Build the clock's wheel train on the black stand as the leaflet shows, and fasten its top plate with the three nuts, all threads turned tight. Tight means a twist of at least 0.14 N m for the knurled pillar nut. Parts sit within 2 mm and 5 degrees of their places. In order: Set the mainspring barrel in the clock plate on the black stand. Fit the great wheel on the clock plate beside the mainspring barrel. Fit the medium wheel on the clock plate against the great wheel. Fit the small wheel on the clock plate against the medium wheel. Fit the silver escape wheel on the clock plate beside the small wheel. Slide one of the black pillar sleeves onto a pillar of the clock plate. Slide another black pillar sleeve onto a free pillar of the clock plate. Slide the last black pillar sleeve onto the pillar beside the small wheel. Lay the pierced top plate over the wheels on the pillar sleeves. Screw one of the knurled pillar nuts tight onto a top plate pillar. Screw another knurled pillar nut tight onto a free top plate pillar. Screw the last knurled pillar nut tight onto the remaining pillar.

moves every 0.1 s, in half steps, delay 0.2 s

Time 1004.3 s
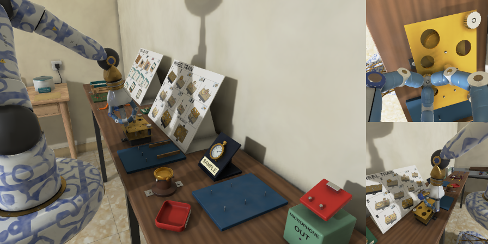C522 R445593472513598511588494453012t500486633i513507634m489507632e380492423

R500504503515618513500
R500504503515618513500m507494496
R502504501515616513500
R502504501515608513500e472542521
R502504501509568508500
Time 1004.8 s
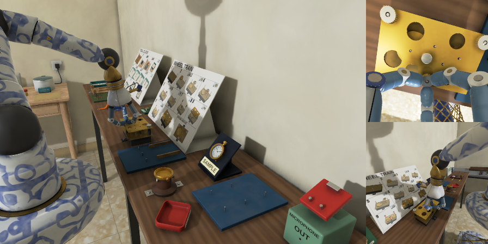C522 R445593472513598511499512401012t500485633i513507634m488506632e370503428

hold
hold
R502504501501502498500
hold
hold
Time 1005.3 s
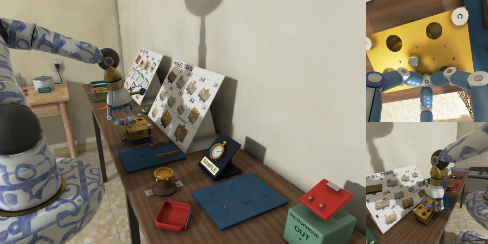C522 R445593472514598512469515406012t500485634i513507633m488506632e368507430

R502504501500498500500t500505496i492498496m505497497
R502502501500496500500t500502499i497499499m502499499
R502494501498488499500t500499500i501500500m500501500
R502486501497474497500t500498500i501501500m499501500
R502486501492442494500t500497500i502501500m498501500
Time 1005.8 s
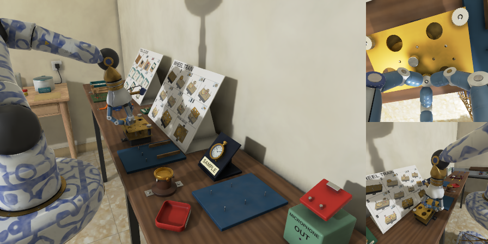C522 R445592472514598512473515405013t500485634i513507633m488506633e368506430

R500494500489410488500t500496500i504502500m496502500
R500500500487396487500t500495499i505503499m495503500e525464479
R500500500486394489500m496503500
R500500500485394487500t500498499
R500498500486392486500i501501500
